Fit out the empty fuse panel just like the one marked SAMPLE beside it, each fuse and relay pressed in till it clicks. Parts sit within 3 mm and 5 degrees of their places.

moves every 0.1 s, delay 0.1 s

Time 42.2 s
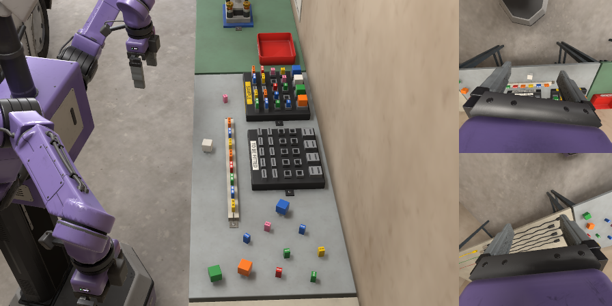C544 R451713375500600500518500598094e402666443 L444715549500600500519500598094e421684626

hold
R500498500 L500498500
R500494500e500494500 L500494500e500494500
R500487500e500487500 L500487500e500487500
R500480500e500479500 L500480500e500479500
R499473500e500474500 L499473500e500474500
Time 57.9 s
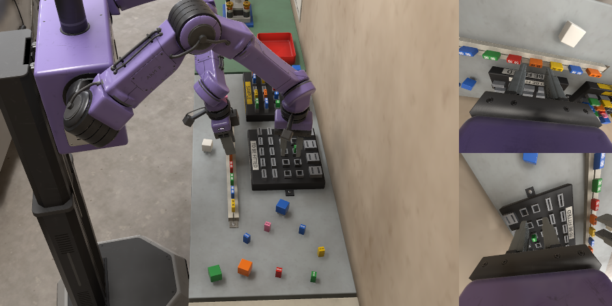C544 R542751506501600500401501511030e485638485 L503764529522597501495500600038e472666597

R477504436500511501500
R477508437500511500500
R477514438499511500500
R478519440499511500500
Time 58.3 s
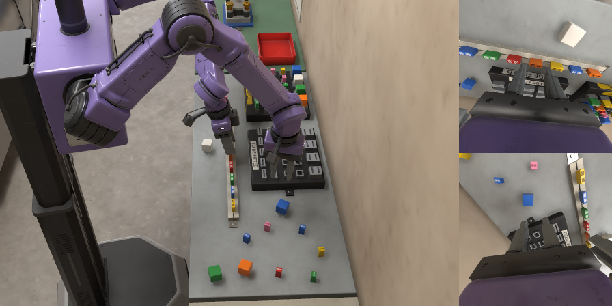C544 R534753486501600500403500523030e483632475 L503764529522597501495500600038e472666597

R480527445499511501500
R483532453500510501500
R488533466500508500500
R492530479500506500500
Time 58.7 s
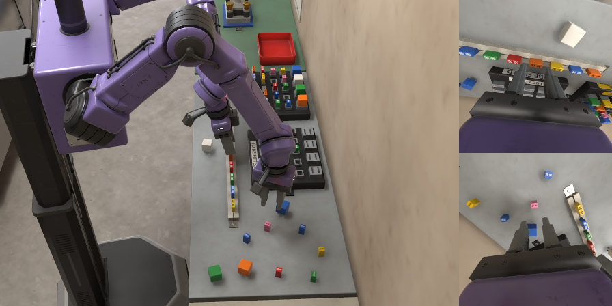C544 R529761471500600500406500533030e485634468 L503764529522597501495500600038e472666597

R496520490
hold
R500503499
hold
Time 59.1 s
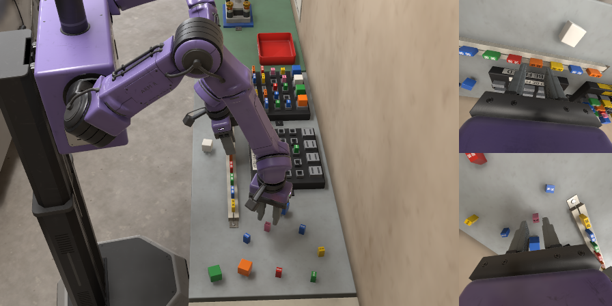C544 R528768467500600500407500537030e489638465 L503764529522597501495500600038e472666597

hold
R499510500500499500500
R499519500500498500500
R499523500
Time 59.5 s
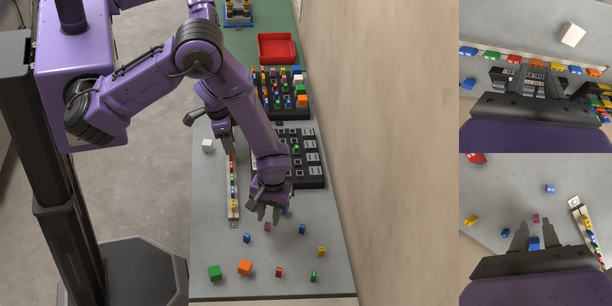C544 R528770467500600500407500536030e490640465 L503764529522597501495500600038e472666597

R500520500500498500500
R500513500
R500508500
hold
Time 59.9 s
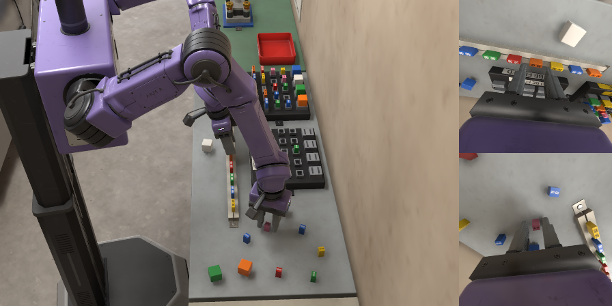C544 R528775467500600500406500534030e493644465 L503764529522597501495500600038e472666597

hold
hold
R500500500500500500470
hold
hold
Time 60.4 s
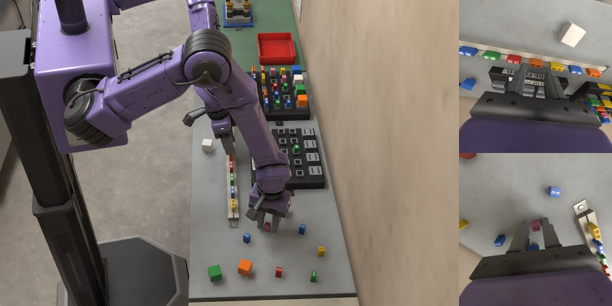C544 R528776467500600500406500534014e493644465 L503764529522597501495500600038e472666597

hold
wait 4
R500498500
R500490502500503500500
R501480505500506500500
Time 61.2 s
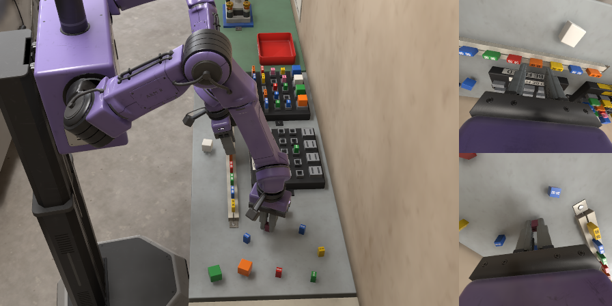C544 R528775467500600500406500535013e493644465 L503764529522597501495500600038e472666597

R504469516500512500500
R508464528500517500500
R512465540500521500500
R514470549500523500500
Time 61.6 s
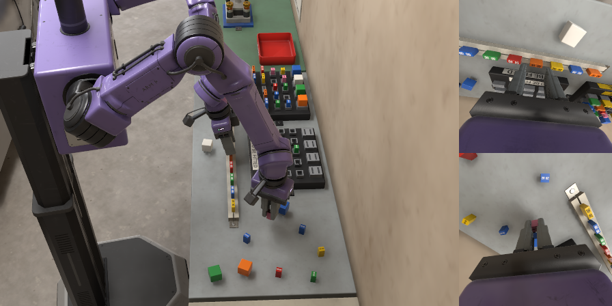C544 R529766472500600500412500547013e489639469 L503764529522597501495500600038e472666597

R516477554500524500500
R516483556500524500500
R517488558500524500500
R517491558500524500500
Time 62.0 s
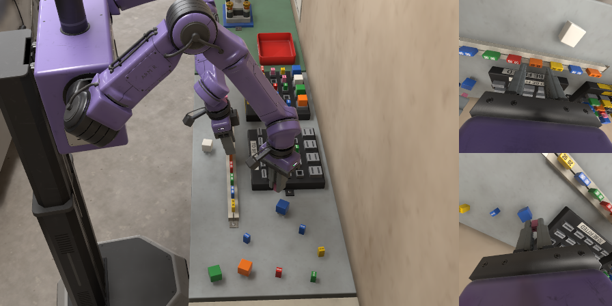C544 R534759489500600499427500569013e485636482 L503764529522597501495500600038e472666597

R517494559501524500500e497514533
R517495559501524500500e502516523
R516498559501524500500e507518515
R517500559500524500500e510521510
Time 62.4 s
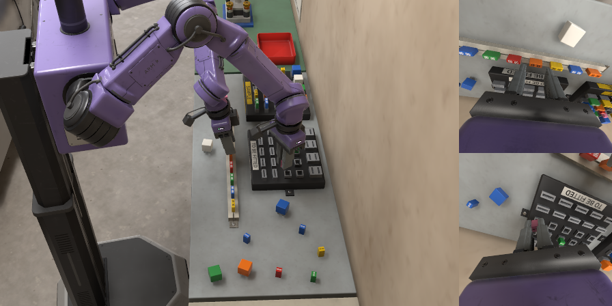C544 R540757510500600500451500587013e484642495 L503764530522597501495500600038e472665597

R517502559500524500500e512526509
R517504559500524500500e514531509
R517508558501524499500e515536509
R516511555501524499500e515540509
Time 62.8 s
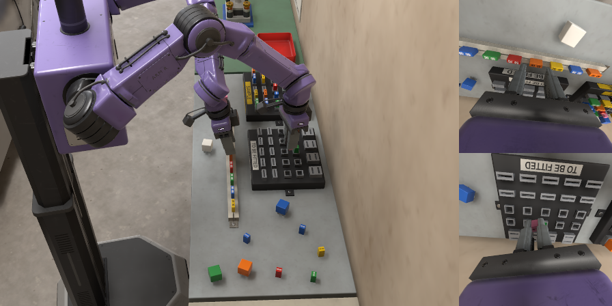C544 R546758530499600499476500597013e488651498 L503764529522597501495500600038e472665597

R513516543501520499500e514540507
R510518530500514499500e511536505
R506515516500508499500
hold
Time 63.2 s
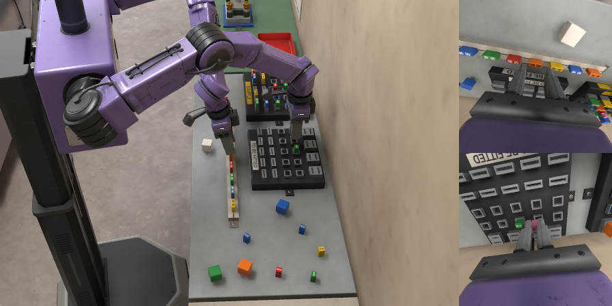C544 R549763541500600500494500600013e492663500 L503764530522597501495500600038e472666597

hold
hold
hold
R499501500
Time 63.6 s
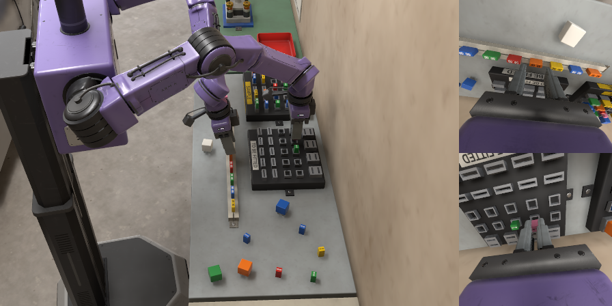C544 R550764542500600500495500600013e492664500 L503764529522597501495500600038e472666597

R498501500
R498502500
R498503500
R499506500
R499509500
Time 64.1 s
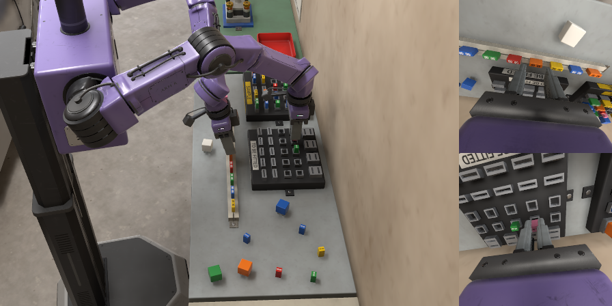C544 R549764542500600500495500600013e492664500 L503764529522597501495500600038e472666597

R500514500
R499518500
R499517500
R499514500
